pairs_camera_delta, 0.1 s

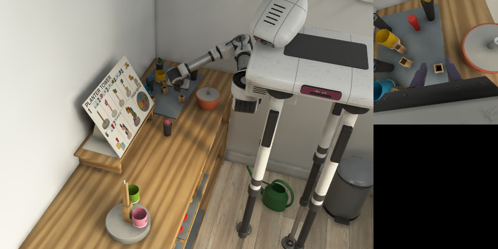R -27 -200 2186, 15 19 97, 96 21 -18, 46. Base. Camera 2164, 4 -75 -66

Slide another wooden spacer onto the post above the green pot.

position x=+3 y=+2 z=+3 rotation rx=+0.5 ry=+0.8 rz=+0.3 | base forward=+0 left=+0 turn_left=+0.0
